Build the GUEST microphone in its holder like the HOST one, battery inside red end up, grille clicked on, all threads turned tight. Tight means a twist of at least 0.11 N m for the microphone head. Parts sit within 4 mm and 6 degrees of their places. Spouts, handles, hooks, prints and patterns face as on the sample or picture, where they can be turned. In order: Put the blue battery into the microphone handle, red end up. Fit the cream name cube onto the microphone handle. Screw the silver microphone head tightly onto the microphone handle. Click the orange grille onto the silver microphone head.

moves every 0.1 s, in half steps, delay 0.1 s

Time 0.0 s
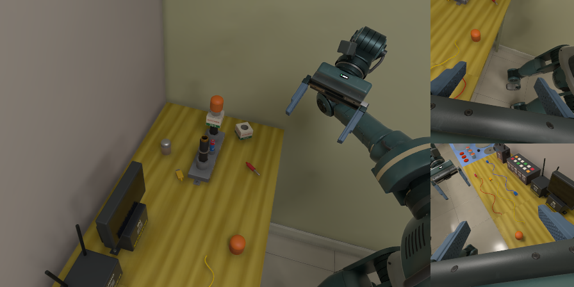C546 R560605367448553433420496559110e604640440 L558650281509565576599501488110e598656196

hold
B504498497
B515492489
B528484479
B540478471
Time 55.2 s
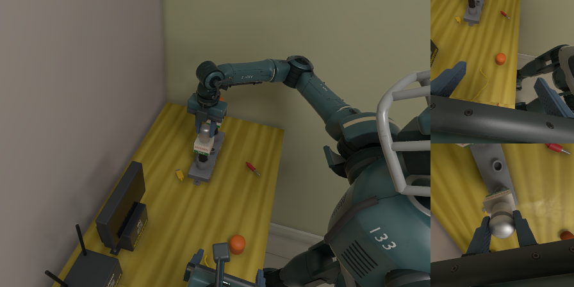C546 R506674427500600499590500457035e575629458 L519650313522565573596501471110e544656223

R500500500498562499500
R500500500498536499500
R500500500500514500500
hold
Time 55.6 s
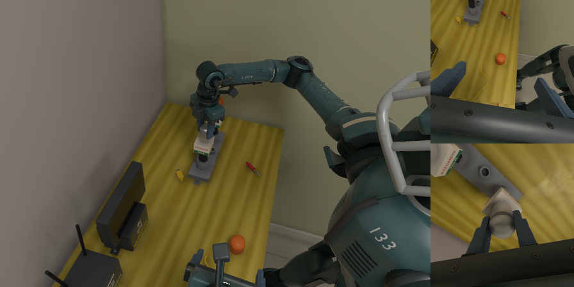C546 R506674427500600499565499424035e575629458 L519650313522565573596501471110e544656223

hold
R500500500500500500512
hold
hold
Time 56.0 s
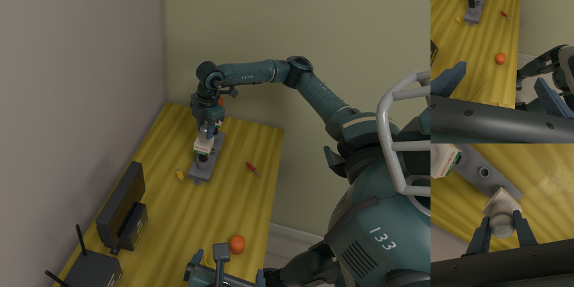C546 R506674427500600499563500423036e575629458 L519650313522565573596501471110e544656223

hold
R500500500500496500500
R500500500500478500500
R500500500500454500500
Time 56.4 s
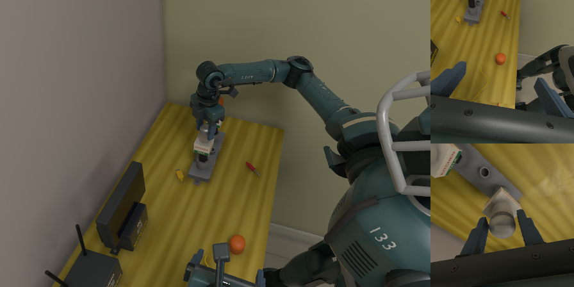C546 R506674427500600499564500423047e575629458 L519650313522565573596501471110e544656223

R500500500500426500500e498494499
R500500500500404500500
R500500500500396500500
R500500500500394500500
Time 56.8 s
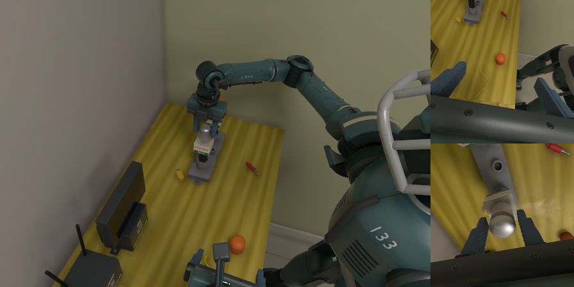C546 R506674427500600499597500474047e575628458 L519650313522565573596501471110e544656223

R500500500498392499500
R500500500498398499500
R500500500499416502500
R500500500499438502485
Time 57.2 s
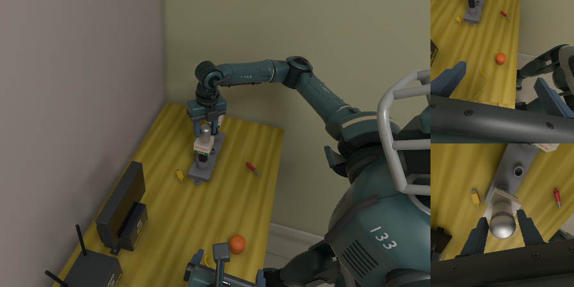C546 R506674427501600499588500548047e574629457 L519650313522565573596501471110e544656223

R502500501500466500500
R500500500
R500500500500498500500
R500500500
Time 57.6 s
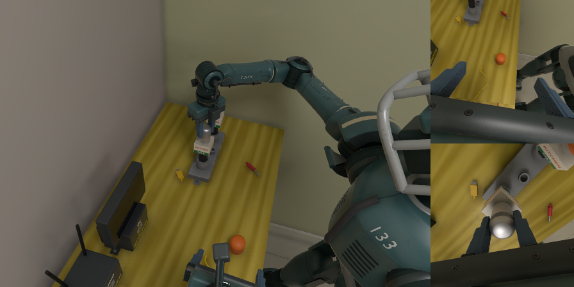C546 R506674427501600499575500566035e574629457 L519650313522565573596501471110e544656223

hold
R500500500500500500496
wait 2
R500500500500522500500e501494498
R500500500500544500500
R500500500500552500500
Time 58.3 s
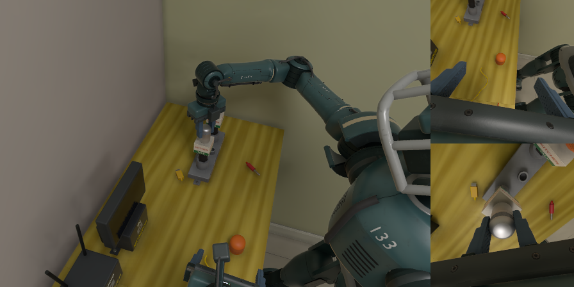C546 R506674427501600499582500558035e574629457 L519650313522565573596501471110e544656223

R500500500500550500500
R499500502500536500500
R499500502
R500500500500508500500
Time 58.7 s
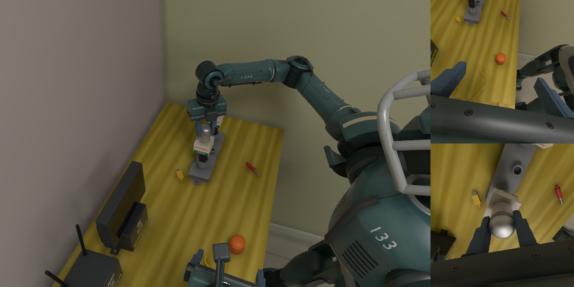C546 R506674427501600499594500535035e575629458 L519650313522565573596501471110e544656223

hold
hold
R500500500500504500518
hold
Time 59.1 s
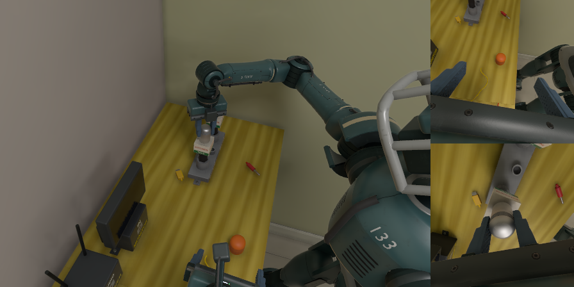C546 R506674427501600499594500534035e575629458 L519650313522565573596501471110e544656223

hold
hold
R500498500
R500488500
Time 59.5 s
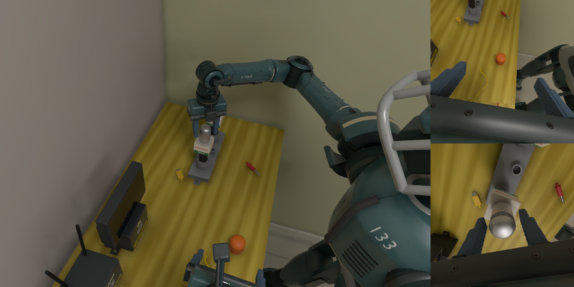C546 R506674427501600499595500532053e575629458 L519650313522565573596501471110e544656223

R500476500
R501462496502496501500
R503454488503490502513
R508466474504482505500
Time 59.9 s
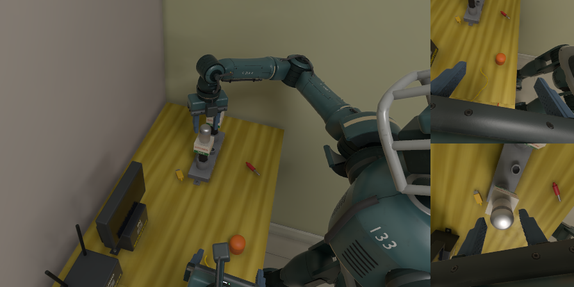C546 R506669427500600499594500533053e574628457 L519650313522565573596501471110e544656223

R511488462504474508500
R513504456503466509500
R514516454505464511500
R514524451505464511500
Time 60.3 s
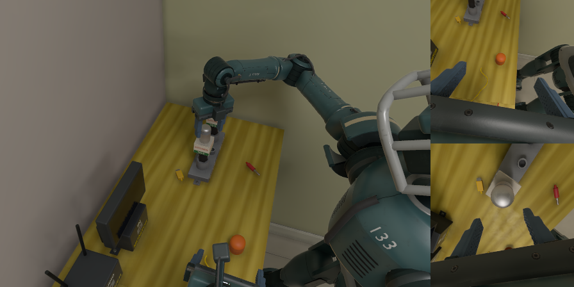C546 R509665418494600502585504553066e574627457 L519650313522565573596501471110e544656223

R515526450505464511500e504498501
R515524450505464511500
R514522451504464512500
R515522450505464511500
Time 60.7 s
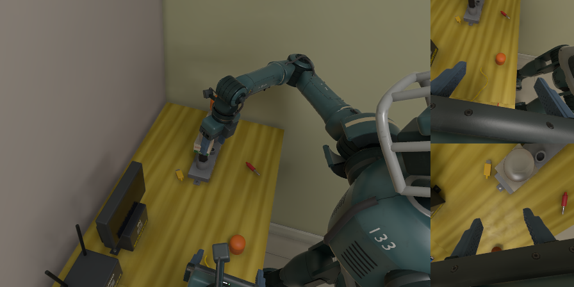C546 R512670408485599503567508574066e575627458 L519650313522565573596501471110e544657223

R515524450505464511500
R513522449505464511500
R515522450505464511500
R515524450505466511500
